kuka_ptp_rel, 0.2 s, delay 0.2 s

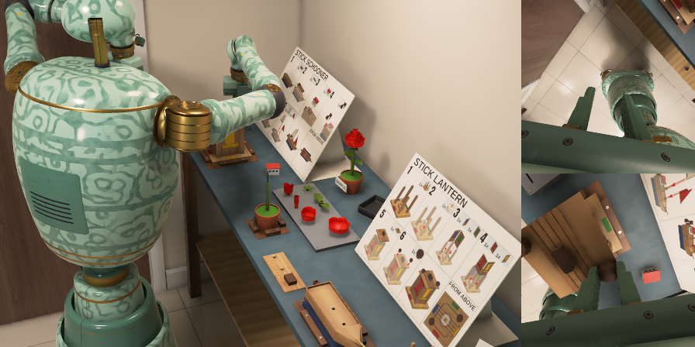R joints 87 14 -72 66 -148 122 154, 588 -90 152, -1 1 -100, 55 -84 -1, 23. L joints 130 47 -109 127 -101 97 -146, 384 181 246, 2 0 -100, -21 -98 0, 36. Torso joints 298. Base. Camera -1163 -1089 1143, 76 40 -51, 47 -88 0

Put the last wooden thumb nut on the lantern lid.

R: PTP_REL {A1 -0.57, A2 0.08, A3 1.05, A4 0.20, A5 -0.76, A6 0.15, A7 3.98}
R: GRIP(34.4)
L: PTP_REL {A1 0.00, A2 -0.06, A3 0.03, A4 0.02, A5 0.01, A6 0.01, A7 0.08}
